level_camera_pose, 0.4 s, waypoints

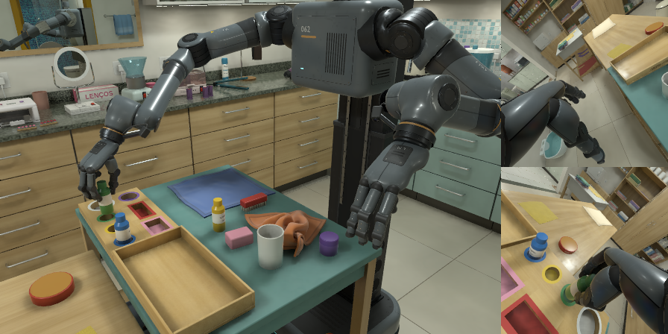R -393 443 893, 0 100 0, -62 0 -79, 26, tips 16 25 124, 25 67 125, 6 68 124, -14 43 56. L 207 341 564, -1 100 0, 71 0 70, 96, tips 17 13 122, 29 -106 123, 6 -107 125, -18 -107 121. Base. Camera 544, -1 39 92, 100 2 0
R402611473500600500438500421026t500500500i500500500m500500500r500500500 L552585391499600500571500570096t500500500i500500500m500500500r500500500 B500500500

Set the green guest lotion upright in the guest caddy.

R400612473500600500438500422011t501514497i499493498m500494498
